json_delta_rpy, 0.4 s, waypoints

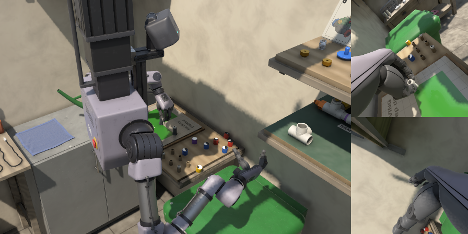R 479 -197 371, 36 91 21, 93 -32 -19, 96, tips 15 -12 123, 26 105 124, 5 106 125, -16 106 122, -40 102 103. L 377 461 143, 0 0 -100, -26 97 0, 8, tips 15 -35 124, 21 -58 125, 5 -57 125, -12 -43 56, -28 -40 51. Base. Camera -276 -1206 1385, 33 76 -57, 92 -40 0

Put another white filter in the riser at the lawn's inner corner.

{"left": {"position": {"x": 19.9, "y": 83.2, "z": -5.5}, "rotation": {"roll": 0.3, "pitch": 0.1, "yaw": 0.0}, "grip": 0.00, "thumb": {"thumb_x": 1.2, "thumb_y": -11.0, "thumb_z": -3.3}, "index": {"index_x": 0.1, "index_y": 5.2, "index_z": -1.3}, "middle": {"middle_x": 0.0, "middle_y": 5.6, "middle_z": -2.4}, "ring": {"ring_x": 0.1, "ring_y": -0.1, "ring_z": 0.0}, "little": {"little_x": 0.2, "little_y": -0.1, "little_z": 0.0}}, "base": {"forward": 0.0, "left": 0.1, "turn_left": 0.0}}
